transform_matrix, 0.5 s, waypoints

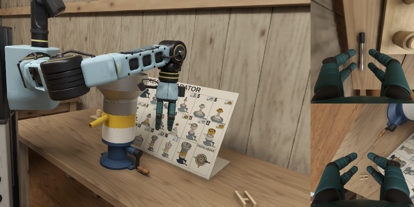R 449 -414 249, 0 0 -100, 34 94 0, 22, tips 19 -19 131, 19 19 131, -19 19 131, -19 -19 131. L 460 579 41, 0 0 -100, -84 -54 0, 28, tips 19 22 131, 19 -22 131, -19 -22 131, -19 22 131. Base. Camera 183 -1063 473, 33 92 -22, 94 -32 9
right matrix: -0.940 0.342 -0.003 0.449 0.342 0.940 -0.004 -0.414 0.001 -0.004 -1.000 0.249; gripper: 0.022; thumb: 0.019 -0.019 0.131; index: 0.019 0.019 0.131; middle: -0.019 0.019 0.131; ring: -0.019 -0.019 0.131
left matrix: 0.539 -0.842 0.000 0.460 -0.842 -0.539 0.001 0.579 -0.001 -0.001 -1.000 0.041; gripper: 0.028; thumb: 0.019 0.022 0.131; index: 0.019 -0.022 0.131; middle: -0.019 -0.022 0.131; ring: -0.019 0.022 0.131
base: 0.000 0.000 0.000

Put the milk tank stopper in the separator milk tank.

right matrix: -0.940 0.342 -0.002 0.450 0.342 0.940 -0.003 -0.414 0.001 -0.003 -1.000 0.249; gripper: 0.023; index: 0.019 0.020 0.130; ring: -0.019 -0.020 0.131
left matrix: 0.538 -0.843 0.002 0.460 -0.843 -0.538 0.002 0.579 0.000 -0.003 -1.000 0.014; gripper: 0.029; ring: -0.019 0.023 0.131
